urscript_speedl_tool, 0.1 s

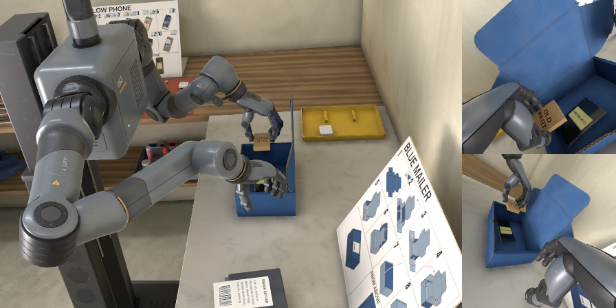R -6 767 964, 7 100 6, 74 -9 67, 55, tips 16 11 123, 27 82 125, 6 83 124, -16 83 121. L 13 773 1243, 1 100 -2, -100 2 8, 41, tips 17 -17 124, 26 -75 125, 6 -75 124, -15 -70 122. Base. Camera 1686, -5 55 83, 100 10 0

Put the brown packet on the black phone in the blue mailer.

speedl(in_tool([0.000, 0.000, 0.000, 0.00, 0.00, 0.00]), a=5) # right
rq_move(108) # right
set_thumb([0.000, 0.000, 0.000]) # right
set_index([0.000, 0.000, 0.000]) # right
set_middle([0.000, 0.000, 0.000]) # right
set_ring([0.000, 0.000, 0.000]) # right
speedl(in_tool([0.194, -0.020, 0.021, 0.01, 0.03, 0.07]), a=5) # left
rq_move(184) # left
set_thumb([0.000, 0.000, 0.000]) # left
set_index([0.000, 0.000, 0.000]) # left
set_middle([0.000, 0.000, 0.000]) # left
set_ring([0.000, 0.000, 0.000]) # left
set_base([0.000, 0.000, 0.00])
